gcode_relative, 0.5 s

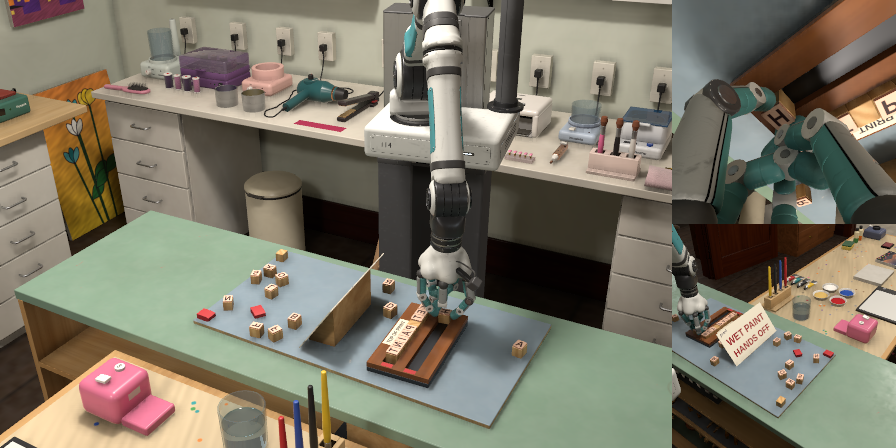R 518 185 50, -2 -3 -100, -10 -99 3, 18, tips 0 -25 147, -14 4 119, 7 11 148, -7 11 148, 20 7 92. Base. Camera 1795 496 927, -82 -34 -46, -37 93 -4

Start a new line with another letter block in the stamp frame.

G91 G1 X-2.3 Y0.8 Z-1.4 A-2.3 B0.2 C0.0 S2.9
